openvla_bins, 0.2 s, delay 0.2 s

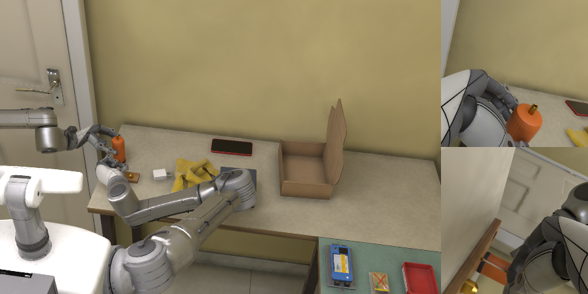R -335 54 1715, 27 -42 86, -96 -23 19, 0, tips 19 44 123, 20 55 124, 7 47 76, -11 44 67. L -356 -3 1766, 82 47 31, -9 65 -76, 35, tips 14 -25 134, 26 -76 135, 7 -76 135, -11 -47 60. Base. Camera 1241, 6 -76 -65

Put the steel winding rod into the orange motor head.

128 125 125 128 128 128 0 128 128 128 128 128 128 128 128 128 128 128 128 128 128 128 128 128 128 49 128 128 128 128 128 128 128 128 128 128 128 128 128 128 128
